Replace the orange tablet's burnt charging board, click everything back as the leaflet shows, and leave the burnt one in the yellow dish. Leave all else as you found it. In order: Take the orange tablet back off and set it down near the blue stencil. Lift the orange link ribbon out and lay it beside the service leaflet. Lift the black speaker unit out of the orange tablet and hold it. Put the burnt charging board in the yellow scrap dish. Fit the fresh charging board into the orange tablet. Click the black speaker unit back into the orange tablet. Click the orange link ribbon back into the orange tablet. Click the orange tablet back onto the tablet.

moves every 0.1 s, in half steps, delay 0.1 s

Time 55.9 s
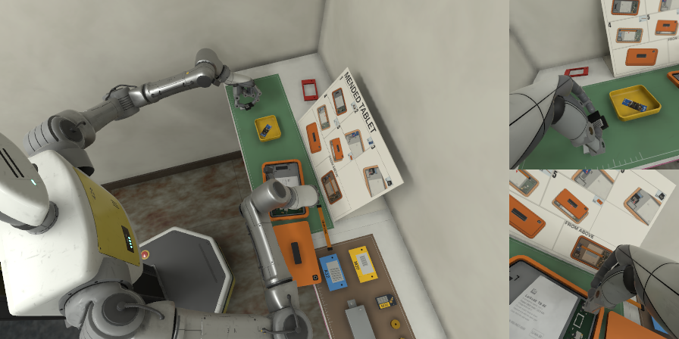C565 R525755338503599514599496512000t518541622i519560624m507549567r489547560e503713239 L479756437514591460406500466018t516473623i518428624m507451567r489453560e365728423

R452504597t501512495e483514609 L518496433506504501500t498486496
R454502597502502500500t501512495e478510606 L519494429506506501500t498486496
R456502590500502500500t501512495e475504601 L518496427506506501500t498486496
R461506581500502500500t501512495e474502589 L520496427506506501500t498486496e528520478
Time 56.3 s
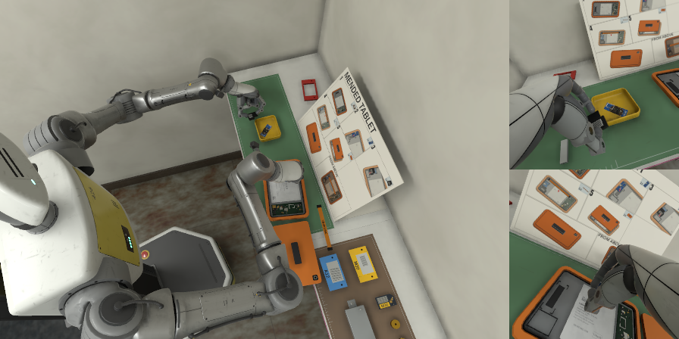C565 R514756363503599514599496510000t518541622i519560624m507549567r489547560e500716262 L483756423512592464405500470018t516473623i518428624m507451567r489453560e367731420

R472512556t501512495e477504561 L520494427506506501500t498486496e532520477
R483518530t501512495e484506532 L519496429506506501500t498486496
R492520512t501512495 L516496438504506501500t498486496
R495518505502500500500t501512495 L513496451504504501500t498486496
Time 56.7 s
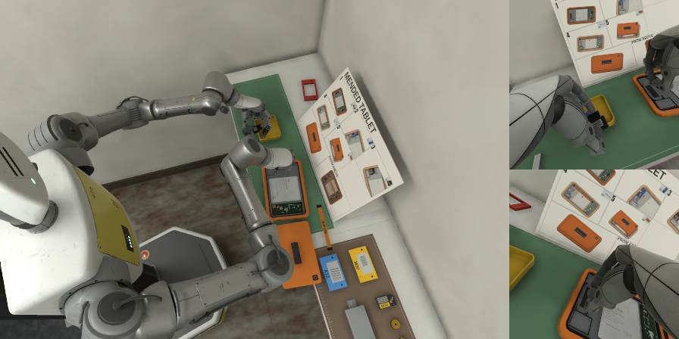C565 R508760374503599514600496509000t518541622i519560624m507549567r489547560e495717276 L487756408510594468403501474018t516473623i518428624m507451567r489453560e373735416

R496510503t501512495 L506496470t498486496
Rt501512495 Lt498486496
Rt501512495 Lt498486496
Rt501512495 Lt498486495
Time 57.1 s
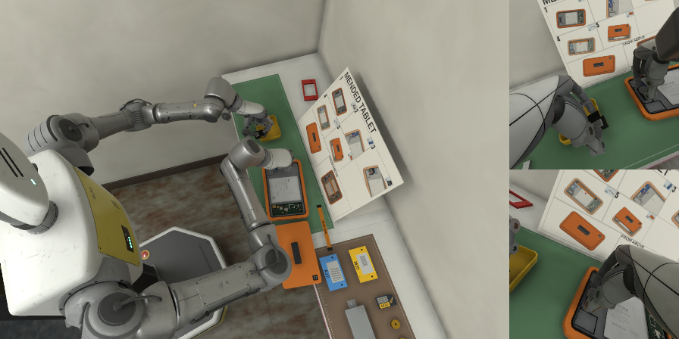C565 R508762375503599514600496509000t518541622i519560624m507549567r489547560e494718277 L488755404509595469403501475018t516473623i518428624m507451567r489453560e375736414

Rt501512495 Lt498486495
Rt501512495 Lt498486496
R499498496t501512495 Lt498486496
R501498496t501512495 Lt498486496
Rt501512495 Lt498486496
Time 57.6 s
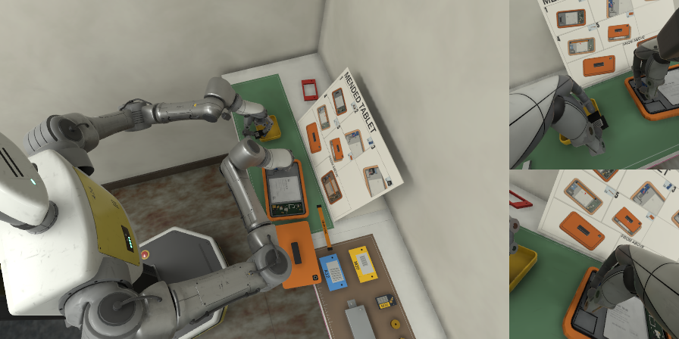C565 R508762375503599514600496509000t518541622i519560624m507549567r489547560e494718277 L489755404509595469403501475018t516473622i518428624m507451567r489453560e375736414

Rt500512495 Lt498486496
Rt500512495 Lt498486496
Rt500512495 Lt498486496
R498500498502504500500t500512495 Lt498486496
R498504498504508499500t500512495 Lt498486496
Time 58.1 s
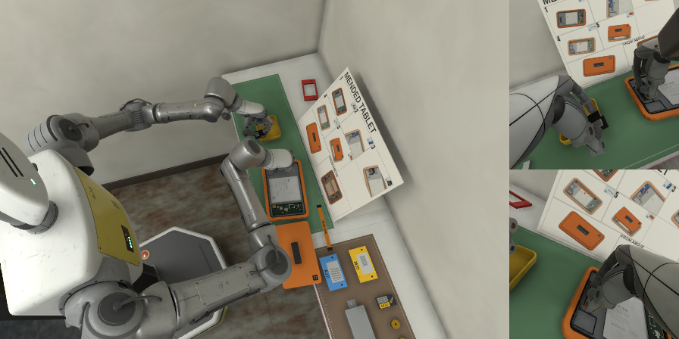C565 R508762374503599515600496509000t518541622i519560624m507549567r489547560e494718277 L489755404509595469403501475018t516473623i518428624m507451567r489453560e375736414

R498506498508512498500t500512495 Lt498486496
R500508498508512498500t500512495 Lt498486496
R500510498506510499500t500512495 Lt498486496
R500512498t500512495 Lt498486496
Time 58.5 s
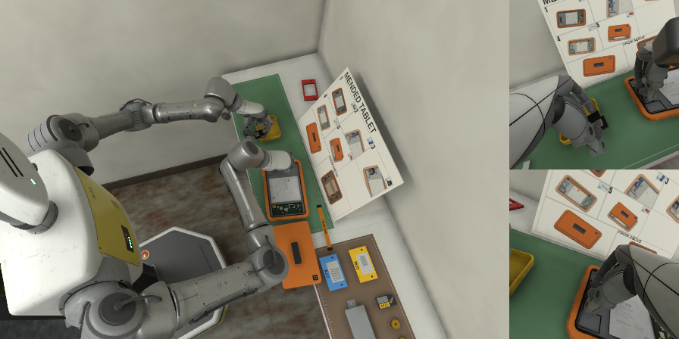C565 R508764375505598518600495501000t518541622i519560624m507549567r489547560e492721277 L488755404509595469403501475018t516473623i518428624m507451567r489453560e375736414

R498510498502502500500t500512495 Lt498486496
R498504498t500512495 Lt498486496
R500500498t500512495 Lt498486496
Rt500512495 Lt498486496
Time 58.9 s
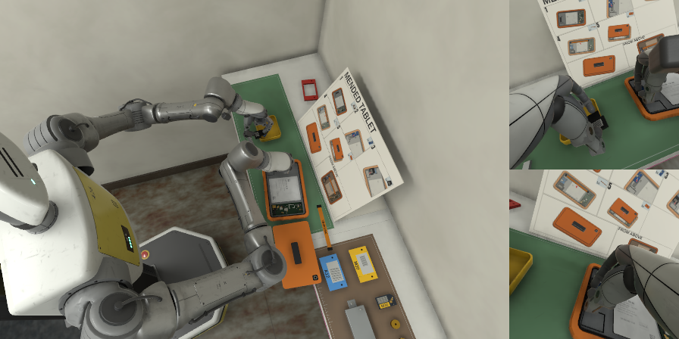C565 R508766375505598520600495499000t518541622i519560624m507549567r489547560e490722277 L489755404509595469403501475018t516473623i518428624m507451567r489453560e375736414

Rt500512495 Lt498486496
Rt500512495 Lt498486496
R500502498t500512495i503487493 Lt498486496
R500504498t500512495 Lt498486496
R499506496t500512495 Lt498486496
Rt500513495 Lt498486496
